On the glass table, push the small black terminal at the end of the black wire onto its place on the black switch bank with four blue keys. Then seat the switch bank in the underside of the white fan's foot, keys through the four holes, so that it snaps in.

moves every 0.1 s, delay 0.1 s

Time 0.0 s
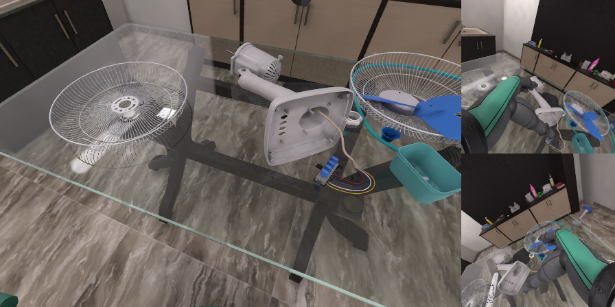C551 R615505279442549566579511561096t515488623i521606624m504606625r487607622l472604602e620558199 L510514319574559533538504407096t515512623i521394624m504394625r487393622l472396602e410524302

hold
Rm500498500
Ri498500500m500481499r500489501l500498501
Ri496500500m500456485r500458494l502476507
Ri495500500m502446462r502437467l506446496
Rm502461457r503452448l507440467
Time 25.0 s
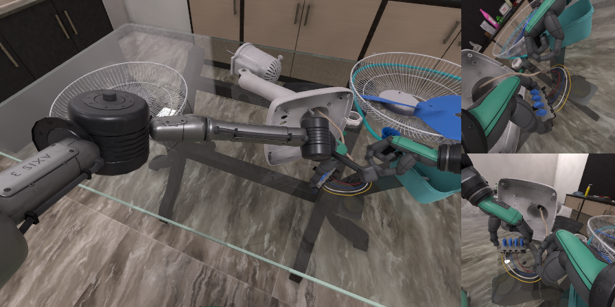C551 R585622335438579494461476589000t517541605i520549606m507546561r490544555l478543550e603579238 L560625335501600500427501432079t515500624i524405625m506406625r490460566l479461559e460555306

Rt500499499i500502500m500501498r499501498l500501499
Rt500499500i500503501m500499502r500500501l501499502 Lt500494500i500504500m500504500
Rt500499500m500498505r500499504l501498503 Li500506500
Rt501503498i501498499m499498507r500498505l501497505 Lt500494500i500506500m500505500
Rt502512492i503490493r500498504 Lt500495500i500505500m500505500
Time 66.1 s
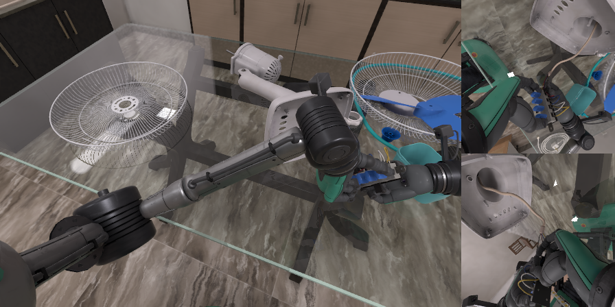C551 R561598316407463498463590524000t521538606i519553608m507545562r490543556l478542550e611574228 L562590309592539503539411479055t511489624i525418625m505421625r490457556l478459551e455585286

R499500498502505504500
R499500499501505504500
R499500499501506503500
R498500499502506503500
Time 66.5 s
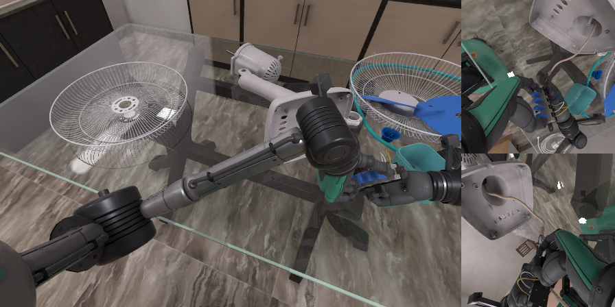C551 R562599317409458505461587529000t520537606i519553608m507545562r490543556l478542550e612574224 L563590309592539503539410478055t511489624i525417625m506421625r490457556l478459551e455585286

R498499498502506503500
hold
hold
hold
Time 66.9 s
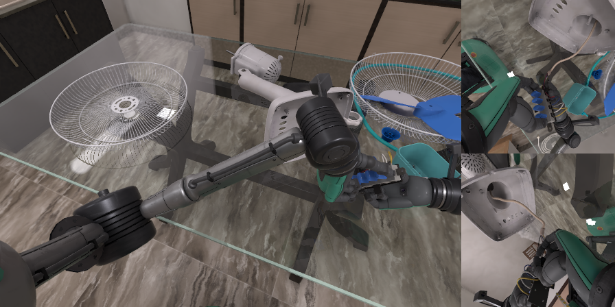C551 R563599317411455511461585534000t520537607i519553608m507545562r490543556l478542550e612575220 L563590309592539502538410478054t510489624i525417625m506421625r490457556l478459551e455585286

R497500499500499503500
R497500499500498505500
R498500499500498506500
R498500499499498506500
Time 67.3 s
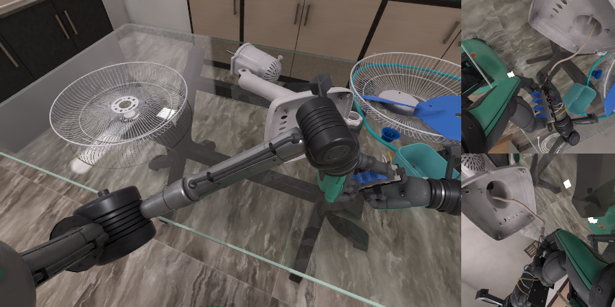C551 R563599317413452510457584533000t520537607i519553608m507545562r490543556l478542550e611576221 L563591309592539502538410478055t511489624i525417625m506421625r490457556l478459551e455585286

R498500499499497506500
R498500499499497505500
hold
hold
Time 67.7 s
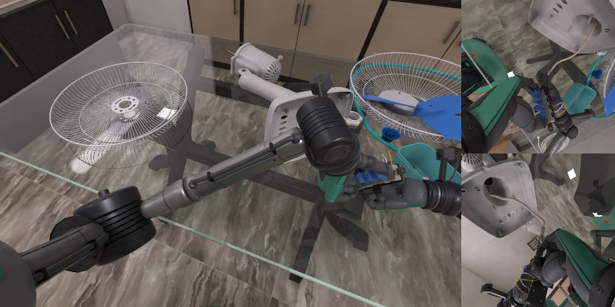C551 R563599317417445508449581530000t520537607i519553608m507545562r490543556l478542550e608578224 L563591309592539502538410478055t511489624i525417625m506422625r490457556l478459551e455585286

R496498499501499501500
R494498499
R493497499501498500500
R492497498
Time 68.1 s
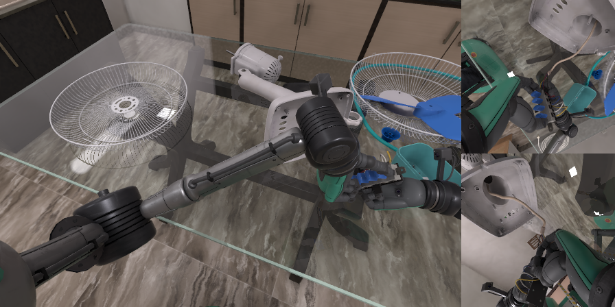C551 R562599317418444507448580530000t520537607i519553608m507545562r490543556l478542550e608579224 L563590309592539502539410478055t511489624i525417625m506421625r490457556l478459551e455585286

R491496498
R491496498500498500500
hold
R493497498501499500500
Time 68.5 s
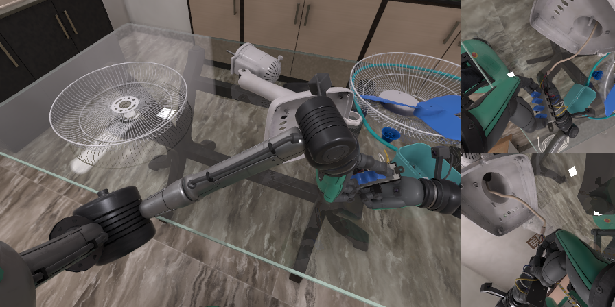C551 R561598316417444505448580530000t520537606i519553608m507545562r490543556l478542550e608579225 L562590309592540503539411479055t511489624i525417625m505421625r490457556l478459551e455585286

hold
hold
R492497498500498500500
R491496498501497499500 Lt506456488
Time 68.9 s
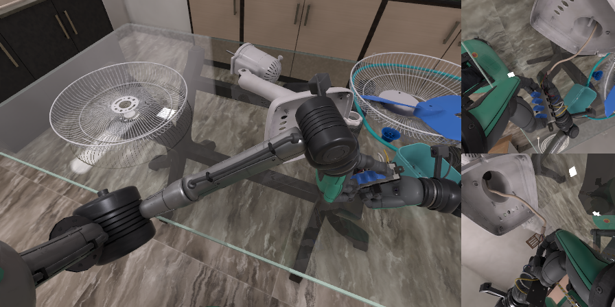C551 R561598316417445504448580530000t520537606i519553608m507545562r490543556l478542550e608579225 L562590309592540503539411479055t511489624i525417625m505421625r490457556l478459551e455585286

R490496497502496499500
R489496497502496499500
hold
hold
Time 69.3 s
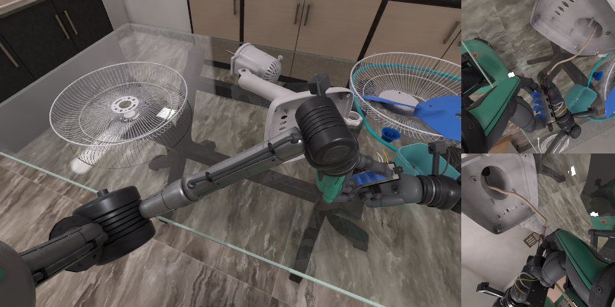C551 R560598316416446500448581529000t521536606i519553608m507545562r490543556l478542550e607579227 L562590309592540503540411479055t510489624i525417625m505421625r490457556l478459551e455585286

hold
hold
Rt498512494i502488493m500500501l500500501
R490496497501498500500t499514493i503487492
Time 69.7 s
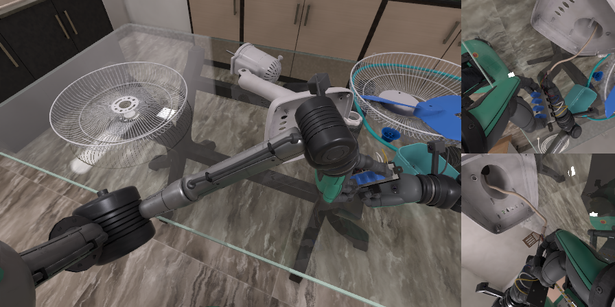C551 R560598316416446500448581529000t521536606i519553608m507545562r490543556l478542550e607579227 L562590309592540503540411479055t510489624i525417625m505421625r490457556l478459551e455585286

R489495496
R488495496501497500500m500501500l501500500
R488495496501497499500
hold
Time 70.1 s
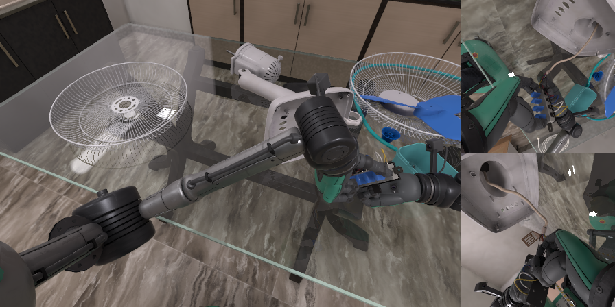C551 R559598316416446497448581529000t521536606i519553607m507545563r490543556l478542551e607579228 L562590309592540503540411479055t510489624i525417625m505421625r490457556l478459551e454585286

R489496497
hold
hold
R489496496501498502500t498517492i503485491
R489496496501496504500t499521488i504481487
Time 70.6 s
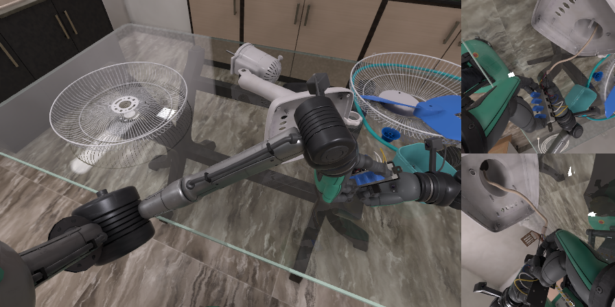C551 R559598316415447497448581528000t521536606i519553607m507545563r490543556l478542551e607579228 L561590308592540504540411479055t509489624i525417625m505421625r490457556l478459551e454585286

R489496497502496505500t499522487
R489496497502496505500i504481487
R489496496501496505500
R489496496501496505500
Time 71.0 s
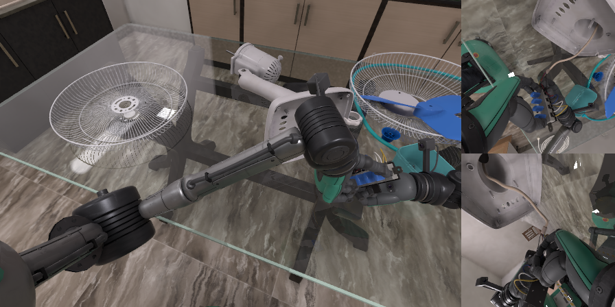C551 R558597316419441492442576527000t521536606i519552607m507545563r490543556l478542551e605580231 L561590308591540504540411479055t509489624i525417624m505421625r490457556l478459551e454585286

hold
R489496496501498502500
R490496497
hold
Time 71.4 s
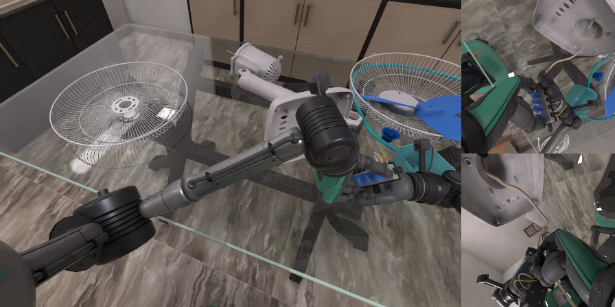C551 R558597316422439489438574526000t521537605i520551605m507545563r490543556l478542551e603581233 L562590308591540504540411479055t509489624i525417624m505421625r490457556l478459551e455585286

hold
hold
hold
hold
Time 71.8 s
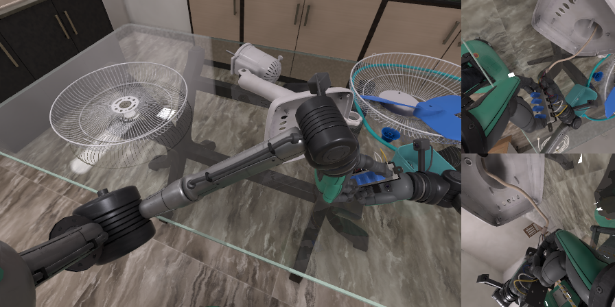C551 R558597316422439489438574526000t521537605i520551605m507545563r490543556l478542551e603581233 L562590309591540504540411479055t509489624i525417624m505421625r490457556l478459551e455585286

hold
hold
hold
hold
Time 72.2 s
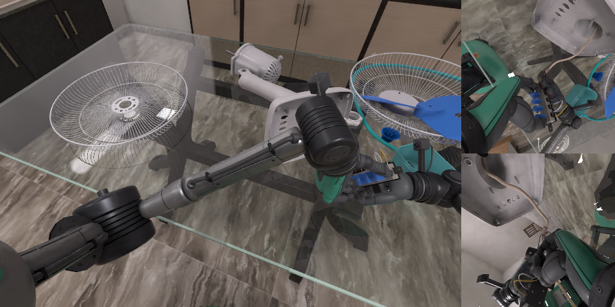C551 R558597316422439489438574526000t521537605i520551605m507545563r490543556l478542551e603581233 L562590309591540504540411479055t509489624i525417624m505421625r490457556l478459551e455585286

hold
hold
hold
hold
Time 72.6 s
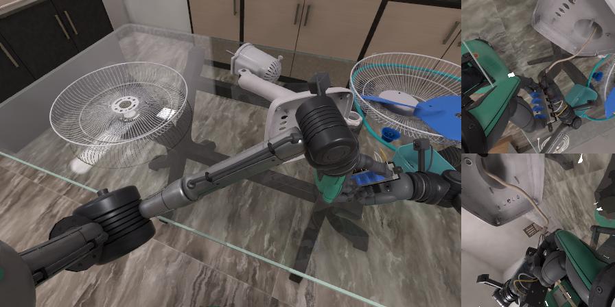C551 R558597316422439489438574526000t521537605i520551605m507545563r490543556l478542551e603581233 L562590309591540504540411479055t509489624i525417624m505421625r490457556l478459551e455585286

hold
hold
hold
R490497496
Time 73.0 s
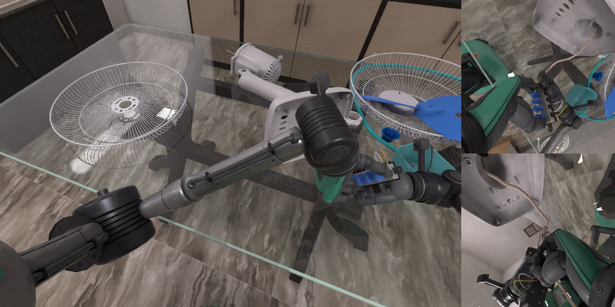C551 R558597316422439489438574526000t521537605i520551605m507545563r490543556l478542551e603581233 L562590309591540504540411479055t509489624i525417624m505421625r490457556l478459551e455585286

R489497496
R488497496
R487497496
R486497496
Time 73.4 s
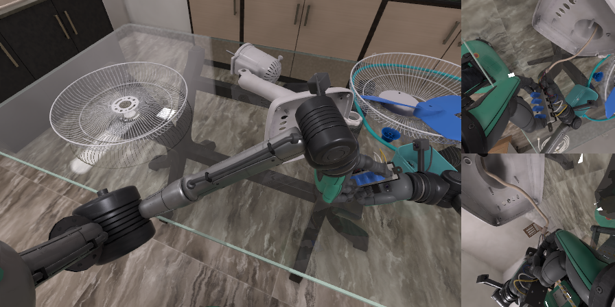C551 R558597316422439489438574526000t521537605i520551605m507545563r490543556l478542551e603581233 L561590308591541504541411479055t509489624i525417624m505421625r490457556l478459551e455585286

R486497495
hold
hold
L510502503
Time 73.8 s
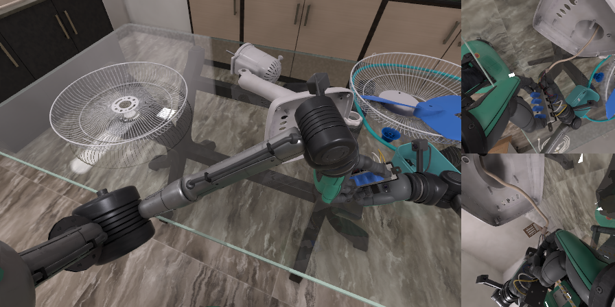C551 R557597316422439489438574526000t521537605i520551605m507545563r490543556l478542551e603582233 L561590308591541504541411479055t509489624i525417624m505421625r490457556l478459551e455585286

hold
hold
hold
hold
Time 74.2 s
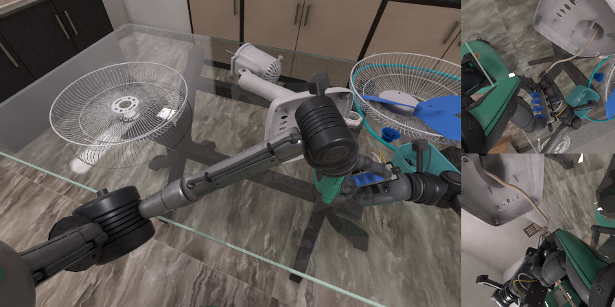C551 R557597316422439489438574526000t521537605i520551605m507545563r490543556l478542551e603582233 L561590308591541504541411479055t509489624i525417624m505421625r490457556l478459551e455585286

hold
hold
R490496497501499499500t499521489i503483490
R492496497502498497500t499519490i503484491
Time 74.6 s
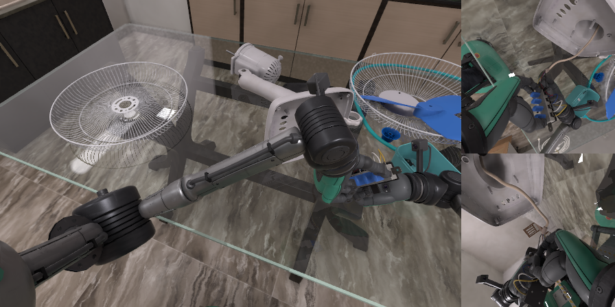C551 R557597316422439489438574526000t521537605i520551605m507545563r490543556l478542551e603582233 L561590308591541504541411479055t509489624i525417624m505421625r490457556l478459551e455585286

R493496498503498496500t499518491i503485492
R494496498503498496500i503486493
R495496498503498496500t499517492
R496497498503497496500i503487493
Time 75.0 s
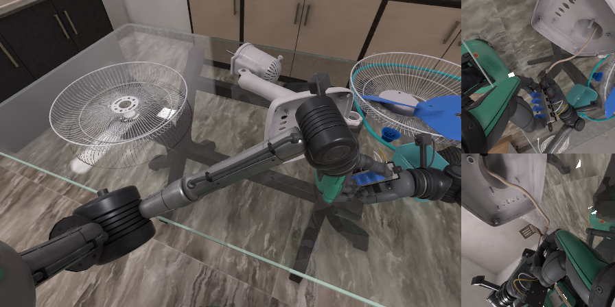C551 R558597316418444486442577527000t521537605i519551606m507545563r490543556l478542551e604580234 L562590309591540504540411479055t509489624i525417624m505421625r490457556l478459551e455585286

R497497498503497496500
R498497499503498496500t499516492
R499497499503498495500
R499497499503498495500t499515492
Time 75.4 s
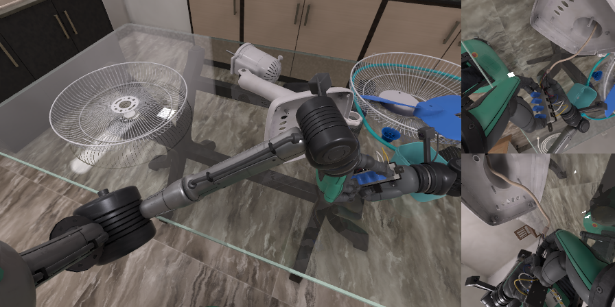C551 R559598316416450481446579529000t521537606i519551607m507545563r490543556l478542551e604579236 L562590309592540503539411479055t509489624i525417624m505421625r490457556l478459551e455585286

hold
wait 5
Lt509456488
hold
hold
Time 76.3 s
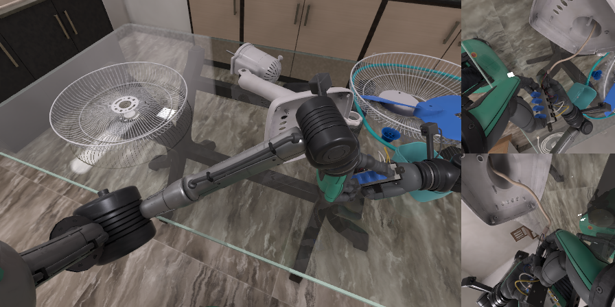C551 R560598316414453479449581530000t521537606i519552607m507545563r490543556l478542551e605578236 L563590309592539503539410478055t510489624i525417625m505421625r490457556l478459551e455585286

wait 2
R497497499
R499498499t498512494i502489494
R500498500t498510496i502491496
R500498500t498508497i501492497
